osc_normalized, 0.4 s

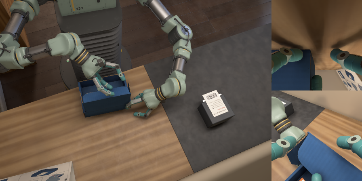R 568 18 1080, 64 58 -50, 38 -81 -45, 74, tips 0 -43 147, 37 21 147, -42 24 146. L 604 94 869, -2 -74 -67, 88 31 -37, 48, tips 0 32 147, 28 -16 146, -27 -16 147. Base. Camera 980 -70 2024, -36 16 -92, 26 96 6

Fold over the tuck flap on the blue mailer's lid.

[0.069, -0.001, -0.045, -0.286, 0.473, -0.340, -0.04, 0.000, 0.000, 0.000, 0.000, 0.000, 0.000, 0.029, -0.017, 0.005, 0.002, 0.004, -0.002, 0.000, 0.000, 0.000, 0.32, 0.000, 0.000, 0.000, 0.000, 0.000, 0.000, 0.000, 0.000, 0.000, 0.000, 0.000, 0.000]
